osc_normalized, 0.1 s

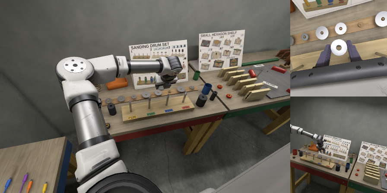R 720 -344 138, 44 -8 -89, -18 -98 1, 41. Base. Head -24 46. Camera 244 -32 628, 64 -28 -71, -40 -92 0

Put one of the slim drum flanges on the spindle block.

[-0.060, 0.128, 0.033, 0.000, 0.000, 0.000, 0.43, 0.000, 0.000, 0.000, 0.000, 0.000]
